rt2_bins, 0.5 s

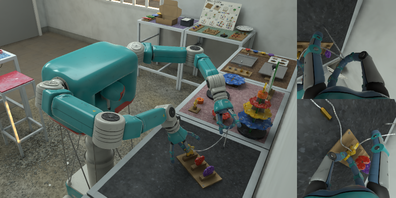R 508 24 54, 43 24 -87, 84 -46 29, 0, tips 0 -7 122, 77 0 122, 0 7 123, -76 0 122. L 644 143 156, 59 -49 -65, 65 76 1, 0, tips 0 4 112, 75 0 122, 0 -5 113, -75 0 122. Base. Camera 796 -757 817, -45 72 -53, 84 55 3

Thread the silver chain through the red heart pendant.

0 127 128 128 114 103 129 255 128 128 128 128 128 128 128 128 128 128 128 128 128 128 128 128 128 128 254 128 128 128 128 128 128 128 128 128 128 128 128 128 128 128
